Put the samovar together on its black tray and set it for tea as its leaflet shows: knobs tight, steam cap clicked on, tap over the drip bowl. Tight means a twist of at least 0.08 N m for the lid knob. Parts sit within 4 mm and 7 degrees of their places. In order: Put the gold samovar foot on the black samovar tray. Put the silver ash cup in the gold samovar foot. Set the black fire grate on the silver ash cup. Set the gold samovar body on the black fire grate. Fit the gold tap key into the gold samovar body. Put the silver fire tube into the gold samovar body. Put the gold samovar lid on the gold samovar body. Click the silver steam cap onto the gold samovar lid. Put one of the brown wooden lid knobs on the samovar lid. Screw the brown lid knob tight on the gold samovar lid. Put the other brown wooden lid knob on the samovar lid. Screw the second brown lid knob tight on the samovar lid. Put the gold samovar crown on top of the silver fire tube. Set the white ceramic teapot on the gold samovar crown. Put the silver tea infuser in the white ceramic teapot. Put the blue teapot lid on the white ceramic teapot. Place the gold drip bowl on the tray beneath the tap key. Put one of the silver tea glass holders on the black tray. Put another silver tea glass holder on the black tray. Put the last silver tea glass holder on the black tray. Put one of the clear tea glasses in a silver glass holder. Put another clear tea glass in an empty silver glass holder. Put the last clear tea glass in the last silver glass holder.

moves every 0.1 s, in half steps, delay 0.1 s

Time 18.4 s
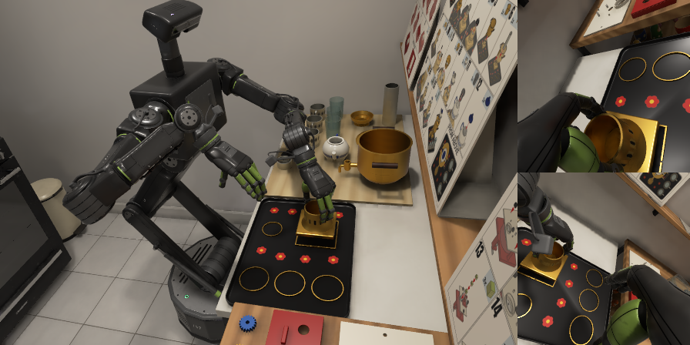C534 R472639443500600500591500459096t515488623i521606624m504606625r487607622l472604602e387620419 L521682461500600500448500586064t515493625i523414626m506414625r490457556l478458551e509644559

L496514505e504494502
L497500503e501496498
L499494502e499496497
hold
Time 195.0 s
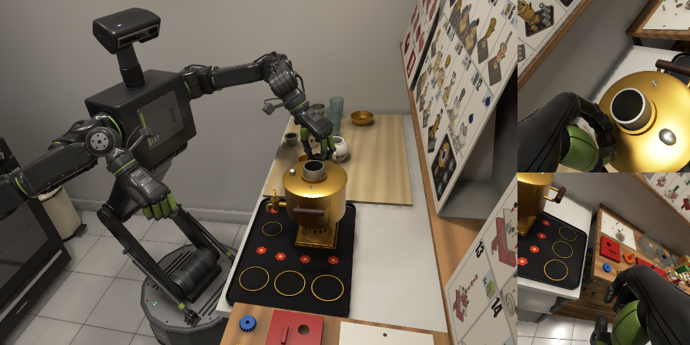C534 R425640422500600500584500445008t517531606i518564608m507543574r490541566l478539560e333613413 L524641475499600502432498573019t516468624i524436626m506432625r490460560l479460554e501608568

L501498503498524499500t501501500i500499500m500499500r500500501l500500501
L499498502500468500500t501503500i500497500m500497500
L500498500500418500500t500504500i500495500m500495500
L501498498500394500500
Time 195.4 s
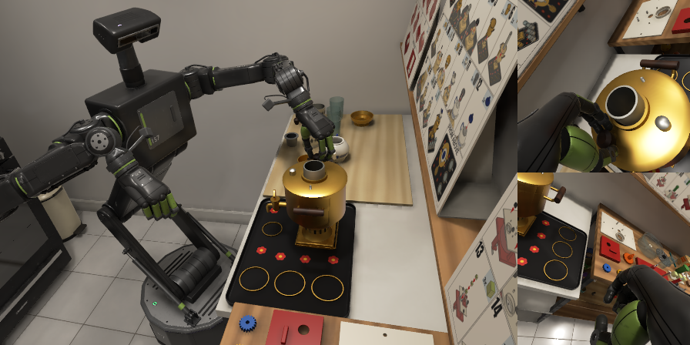C534 R425640422500600500584500445008t517531606i518564608m507543574r490541566l478539560e333613413 L524642476499600501427498568024t517470625i524434626m506430625r490460561l479461555e501609568

L498498499501388498500t498497500i500505500m500504500r500500505l500500504
L500496500501386498500m500511500
L500496500501390498500t499498500i500504500m500508500e460480399
L499498502501426498500t500496499i499501499m500499499r500499500
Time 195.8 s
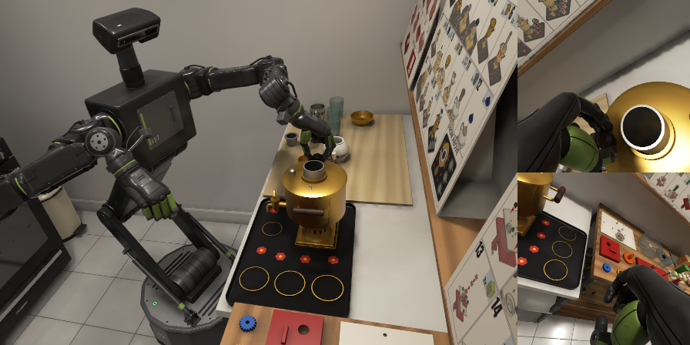C534 R425640421500600500584500445008t517531606i518564608m507543574r490541566l478539560e333613413 L524642475498600499401498483021t515471625i524437626m506433626r490460566l479461559e495604547

L498498504501474498500t501492497i499501498m500498498r500500497l500500497e485484474
L499498506502534501500t501493498i499501499l501500497
L499498506500582500500t501493498i500504499m500504499r500500497
L499498508499606502500i500506499r500500497l501499498
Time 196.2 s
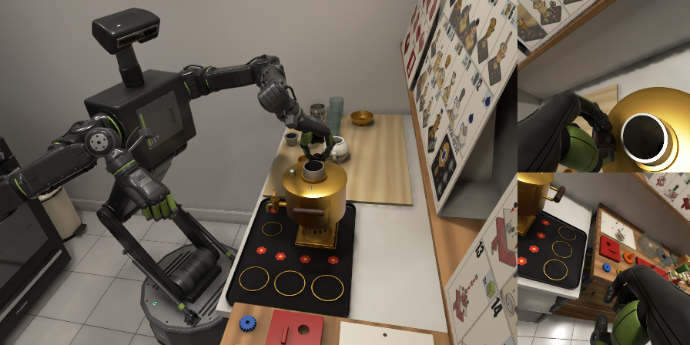C534 R425640421500600500584500445008t517531606i518564608m507543574r490541566l478539560e334613413 L524642474499600500401499490020t516468624i523435625m506431625r490460563l479461557e494602547

L499498508499612502500t499494499l500500498
L498498505499612502500t498493499r500500497l500500498
L498498505499610502500i499503500l500500498
L500498504498578499500r500499498
